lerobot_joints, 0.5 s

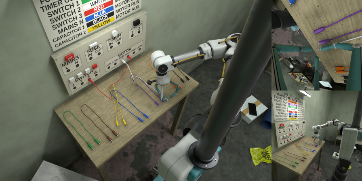R joints 111 68 -120 128 104 -87 116, 362 -315 19, -38 -1 -93, 47 -86 -19, 33, tips 0 -22 168, 20 12 168, -20 11 167. Torso joints 288. Base. Camera -17 295 1036, 44 -41 -80, -66 -75 1
{"j1.pos": 111.3, "j2.pos": 67.9, "j3.pos": -119.9, "j4.pos": 128.0, "j5.pos": 104.2, "j6.pos": -87.2, "j7.pos": 115.7, "grip.pos": 19, "thumb_x.pos": 0.0, "thumb_y.pos": -22.4, "thumb_z.pos": 167.7, "index_x.pos": 19.8, "index_y.pos": 11.6, "index_z.pos": 167.6, "middle_x.pos": -19.8, "middle_y.pos": 11.4, "middle_z.pos": 167.5, "t1.pos": 287.5, "forward.pos": 0.0, "left.pos": 0.0, "turn_left.pos": 0.0}

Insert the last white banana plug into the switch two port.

{"j1.pos": 108.1, "j2.pos": 68.0, "j3.pos": -121.1, "j4.pos": 128.3, "j5.pos": 100.9, "j6.pos": -84.3, "j7.pos": 116.4, "grip.pos": 19, "thumb_x.pos": 0.0, "thumb_y.pos": -22.2, "thumb_z.pos": 167.7, "index_x.pos": 20.6, "index_y.pos": 11.5, "index_z.pos": 167.8, "middle_x.pos": -19.8, "middle_y.pos": 11.3, "middle_z.pos": 167.6, "t1.pos": 287.5, "forward.pos": 0.0, "left.pos": -0.1, "turn_left.pos": 0.0}
